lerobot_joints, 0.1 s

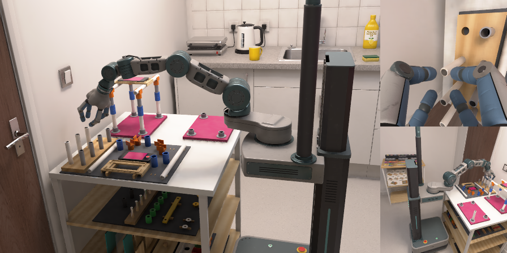R joints 18 -27 53 50 5 45 -133, 869 30 968, 53 2 -85, -62 69 -38, 38, tips 0 -29 157, 29 0 158, 0 28 157, -29 0 157. Torso joints 575. Base. Camera -64 1465 1578, 28 -88 -38, -96 -29 -6
{"j1.pos": 17.9, "j2.pos": -27.2, "j3.pos": 52.7, "j4.pos": 49.8, "j5.pos": 5.5, "j6.pos": 45.4, "j7.pos": -132.8, "grip.pos": 24, "thumb_x.pos": 0.0, "thumb_y.pos": -28.8, "thumb_z.pos": 157.3, "index_x.pos": 28.5, "index_y.pos": 0.0, "index_z.pos": 157.7, "middle_x.pos": 0.0, "middle_y.pos": 28.4, "middle_z.pos": 157.4, "ring_x.pos": -28.7, "ring_y.pos": 0.0, "ring_z.pos": 157.2, "t1.pos": 575.1, "forward.pos": 0.0, "left.pos": 0.0, "turn_left.pos": 0.0}

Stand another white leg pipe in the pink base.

{"j1.pos": 16.7, "j2.pos": -25.3, "j3.pos": 54.9, "j4.pos": 47.2, "j5.pos": 4.9, "j6.pos": 46.1, "j7.pos": -132.2, "grip.pos": 24, "thumb_x.pos": 0.0, "thumb_y.pos": -28.3, "thumb_z.pos": 157.4, "index_x.pos": 28.4, "index_y.pos": 0.0, "index_z.pos": 157.7, "middle_x.pos": 0.0, "middle_y.pos": 28.2, "middle_z.pos": 157.4, "ring_x.pos": -28.4, "ring_y.pos": 0.0, "ring_z.pos": 157.4, "t1.pos": 575.1, "forward.pos": 0.1, "left.pos": 0.0, "turn_left.pos": 0.0}
